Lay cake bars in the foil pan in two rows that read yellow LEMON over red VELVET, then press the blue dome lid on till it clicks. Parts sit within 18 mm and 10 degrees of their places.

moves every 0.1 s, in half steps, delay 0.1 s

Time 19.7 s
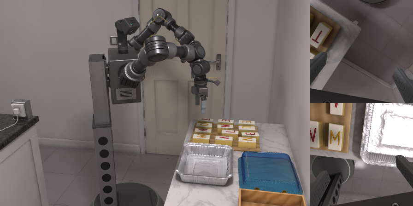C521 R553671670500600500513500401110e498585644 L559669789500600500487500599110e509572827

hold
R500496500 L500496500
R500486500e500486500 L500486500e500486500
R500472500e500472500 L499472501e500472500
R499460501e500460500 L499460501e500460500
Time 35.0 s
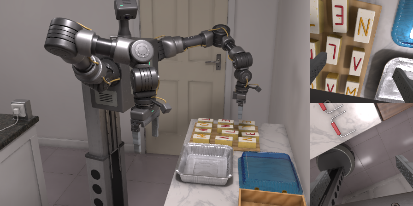C521 R488633504500600500455500411110e429547514 L609686683499600500479500402110e587588731

L530536556501436499500
L532536558501436499500
L532536558500436500500
L532536555499438499500
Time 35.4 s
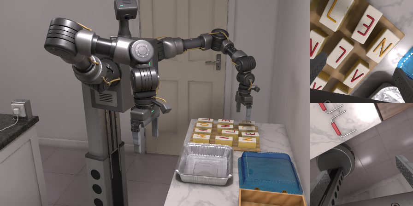C521 R488633504500600500455500411110e429547514 L616694695500600501526501403110e586594738

L532536555499440499500e492522521
L532538555500442500500
L530540554501444499500
L530542554501446499500
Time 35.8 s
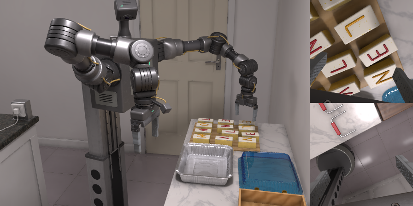C521 R488633504500600500455500411110e429547514 L622702706499600500565500424110e584600742

L531544551500448500500
L529544549500450500500
L525540545501452499500
L521536538501452499500
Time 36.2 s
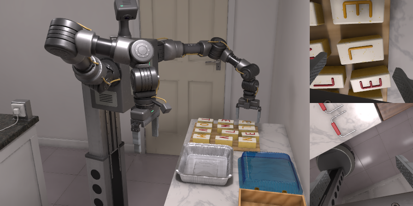C521 R488633504500600500455500411110e428547514 L628711717499600500588501453110e584607743

L516528526499456499500
L511520520499462499500
L505508512500476500500
L501502504
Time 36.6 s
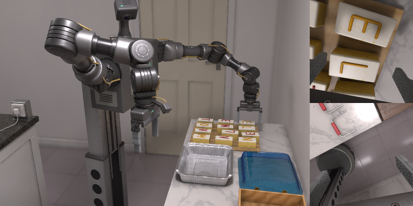C521 R488633504500600500455500411110e429547514 L631716723500600500598500482110e583613742

hold
hold
L489502483
L480510467
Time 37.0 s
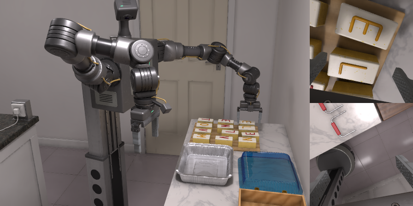C521 R488633504500600500455500411110e429547514 L631716723500600500599500483110e583614742

L480530469
L488550481
L496544493
L499526499e502510487
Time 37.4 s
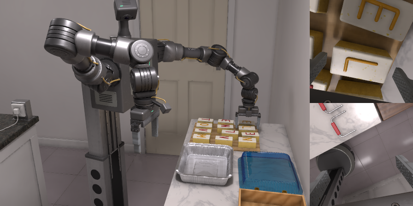C521 R488633504500600500455500411110e429547514 L628724717500600500599500483110e584617740

L500510500
hold
L497500500
L500500500500500500470
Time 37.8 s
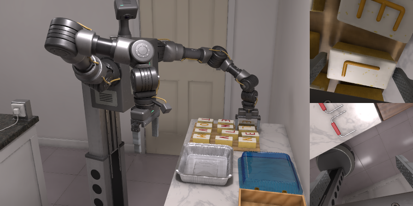C521 R488633504500600500455500411110e429547514 L628726717500600500599500483110e584619738

L500500500
L500500500
hold
hold
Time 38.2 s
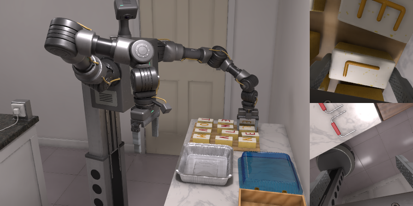C521 R488633504500600500455500411110e429547514 L628726717500600500599500483087e584619738

hold
L500498500
L500490500
L500478500
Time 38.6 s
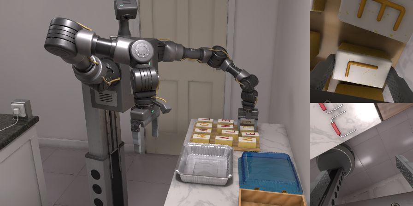C521 R488633504500600500455500411110e429547514 L628726717500600500599500483081e584619738

L500452500
L494428497
L480422475
L458434452
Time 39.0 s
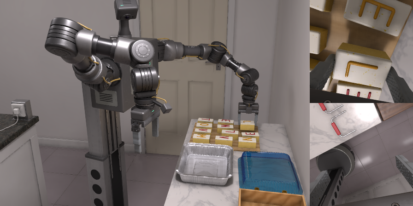C521 R488633504500600500455500411110e429547514 L627715716500600500599500483081e583613742

L442462428500502500500
L433486415
L427502409e511502474
L424506406500502500500e514502462
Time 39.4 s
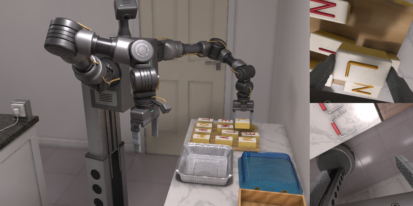C521 R488633504500600500455500411110e429547514 L615708701500600500598500482081e583609744

L424504409
L424504409500502503500
L424504412500504503500
L424504409
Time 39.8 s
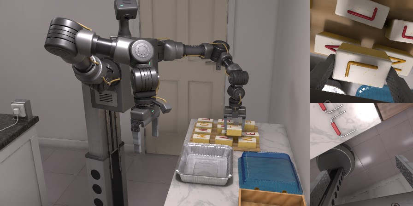C521 R488633504500600500455500411110e429547514 L599709682500600500598500481081e586610735

L426504408500502500500e514512421
L427504409500502500500e512512413
L429504411e508512408
L431504417500502500500
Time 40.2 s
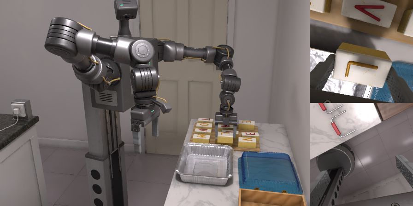C521 R488633504500600500455500411110e429547514 L584710663500600500598500479081e589613718

L443502433
L458502452499502501500
L478502476
L495500494
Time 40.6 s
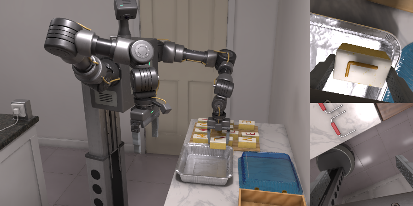C521 R488634503500600500455500411110e429547514 L573711649500600500598500478081e589616703

hold
hold
L500512500
L500528500
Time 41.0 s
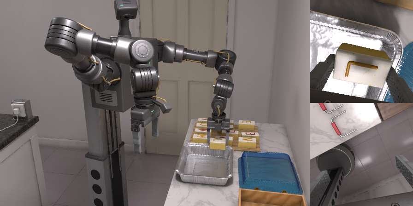C521 R488633504500600500455500411110e429547514 L573711649500600500598500478081e589617702

L499544501
L499552501
L500552503
L500548500
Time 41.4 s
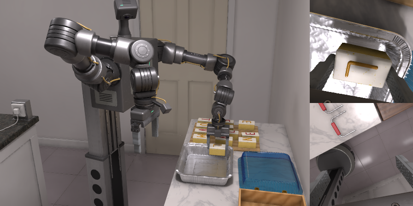C521 R488633504500600500455500411110e429547514 L573721650500600500598500478081e588622701

L500536500
L500522500
L500512500
L500506500500500500515
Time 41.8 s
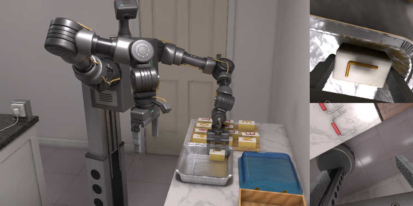C521 R488633504500600500455500411110e429547514 L573727650500600500598500478081e586628701

L500502500
hold
hold
L500498500
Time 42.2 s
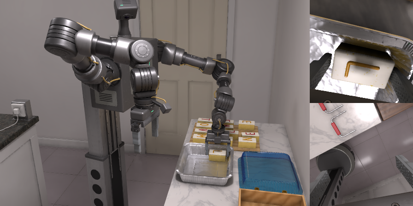C521 R488633504500600500455500411110e429547514 L573728650500600500598500478096e586629701

L500488500
L500474500e507476499
L499454501
L503440506501500499514
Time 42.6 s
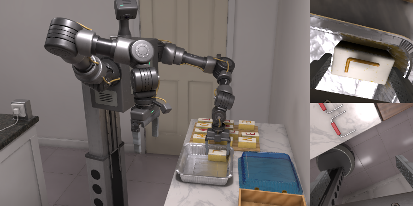C521 R488633504500600500455500411110e429547514 L573724649500600500598500478096e587627701

L521440529
L539452557
L553474579
L560494589499502501500
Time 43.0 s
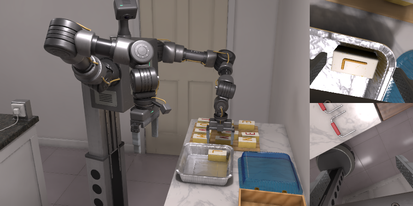C521 R488634503500600500455500411110e429547514 L578713657501600500598499478110e589618708

L563504592e492484589
L563504592
L560504589
L560504592
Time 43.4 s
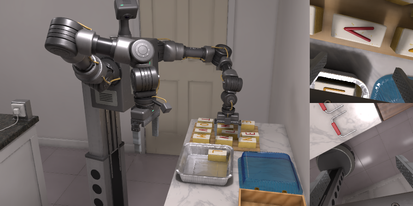C521 R488633504500600500455500411110e429547514 L592714676500600500597500477110e588614727

L560504589500502500500
L563506592
L563506592e484488547
L561506590e487488536
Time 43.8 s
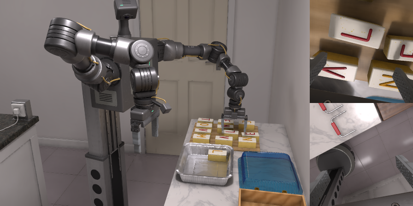C521 R488633504500600500455500411110e429547514 L604715696500600500597500476110e584613741

L563504589501502499500
L560504589
L561504590
L561504590
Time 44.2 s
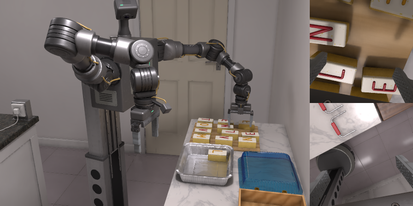C521 R488633504500600500455500411110e429547514 L617716714500600500597500475110e581611748

L561504590500502500500
L558504583
L546504564
L532502547
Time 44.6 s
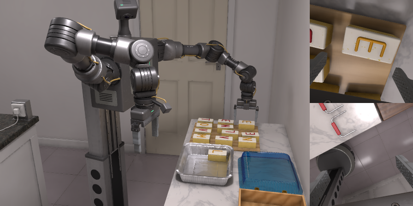C521 R488633504500600500455500411110e429547514 L630717733499600500597501474110e581613748

L516500523500500497500
hold
hold
hold
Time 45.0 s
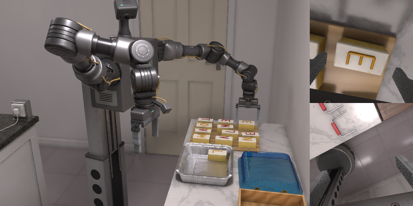C521 R488633504500600500455500411110e429547514 L633717737500600500597500474110e581614747

L500512500
L500524500500502500500
L500534500
L500536500
